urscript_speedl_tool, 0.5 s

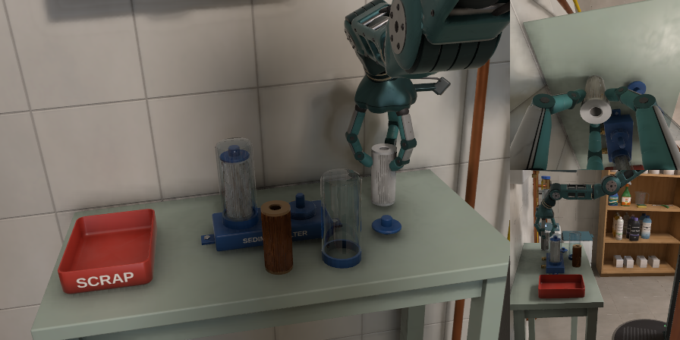R 196 365 856, 0 100 0, -50 0 -86, 34, tips 0 -24 151, 22 13 151, -22 13 151. Camera 454, -3 40 92, 100 7 0

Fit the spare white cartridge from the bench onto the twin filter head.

speedl(in_tool([-0.090, 0.125, -0.095, -0.01, -0.01, -0.06]), a=5)
rq_move(223)
set_thumb([0.000, 0.000, 0.000])
set_index([0.000, 0.000, 0.000])
set_middle([0.000, 0.000, 0.000])
